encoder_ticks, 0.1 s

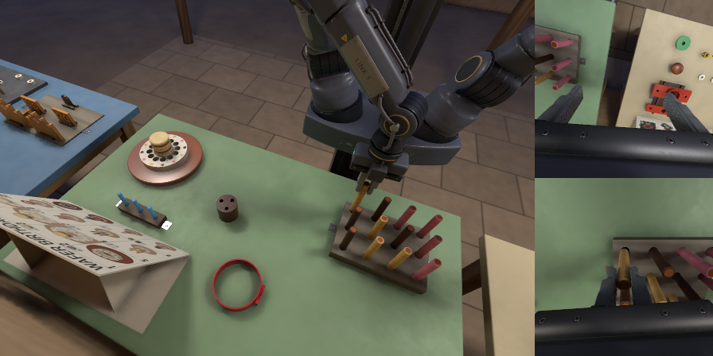R joints -8 41 28 115 -48 50 73, 364 -32 139, 0 0 -100, 5 100 0, 17. L joints 3 11 -4 94 -20 73 -1, 426 325 305, 0 0 -100, 0 100 0, 110. Torso joints 579. Base. Camera 813 -168 659, -61 -16 -78, -28 96 3
1953,2512,2363,3358,1506,2621,2876,17,2078,2175,1998,3122,1821,2879,2034,110,579,0,0,2048

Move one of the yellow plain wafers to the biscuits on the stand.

1992,2448,2386,3372,1549,2652,2817,15,2078,2175,1998,3122,1821,2879,2034,110,579,0,0,2048
